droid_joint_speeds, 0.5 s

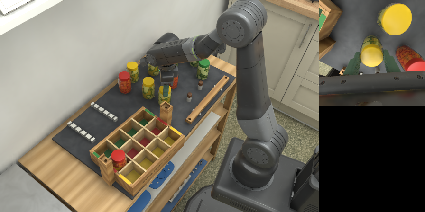R joints 12 32 94 0 54 -41, 486 -154 105, 0 0 -100, 48 -87 0, 47. Torso joints 426. Base. Camera 158 679 1056, 25 -59 -77, -91 -42 3

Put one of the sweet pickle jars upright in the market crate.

[0.00, -0.23, -0.19, 0.00, 0.42, 0.00, 0.66, 0.000, 0.000, 0.000, 0.000]
